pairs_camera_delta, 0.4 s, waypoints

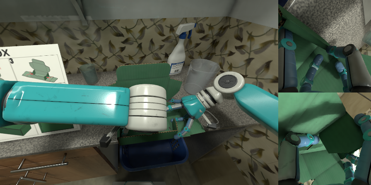R 118 102 405, -70 56 43, -70 -45 -55, 81, tips 0 -22 120, 70 0 121, 0 73 124, -65 0 123. L -60 78 372, -34 24 91, -94 -1 -35, 13, tips 0 13 121, 78 0 122, 0 -13 123, -40 0 123. Base. Head 0 45. Camera 383, 0 -71 -71

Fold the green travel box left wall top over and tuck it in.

R: position x=+2 y=+3 z=+3 rotation rx=-0.2 ry=-0.2 rz=-0.2 grip=+7 thumb thumb_x=+0 thumb_y=-6 thumb_z=+3 index index_x=-12 index_y=+0 index_z=+3 middle middle_x=+0 middle_y=+0 middle_z=+0 ring ring_x=+14 ring_y=+0 ring_z=+2 | L: position x=-1 y=+3 z=+3 rotation rx=-0.1 ry=+0.7 rz=-0.2 grip=-13 thumb thumb_x=+0 thumb_y=-14 thumb_z=-8 index index_x=-1 index_y=+0 index_z=+1 middle middle_x=+0 middle_y=+0 middle_z=+0 ring ring_x=+0 ring_y=+0 ring_z=+0 | base forward=+0 left=+0 turn_left=+0.0
